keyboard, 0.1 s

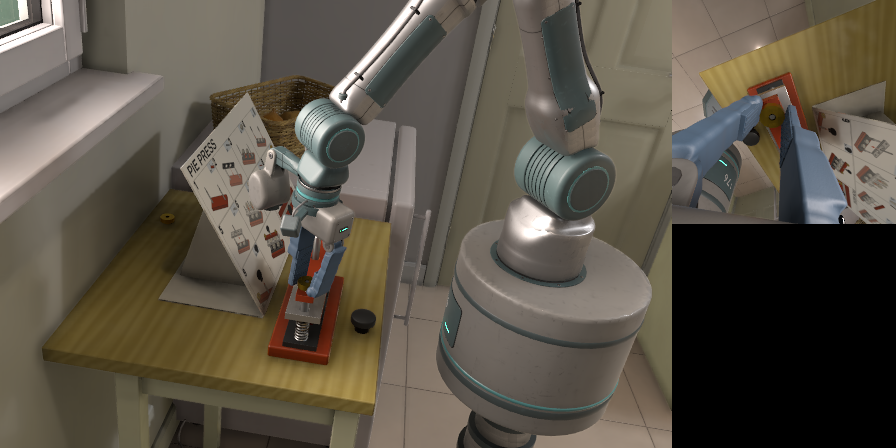R 9 566 863, -8 100 6, -73 -10 68, 28. Base. Camera 710, 5 47 88, 99 -11 0

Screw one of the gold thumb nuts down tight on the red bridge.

> z18
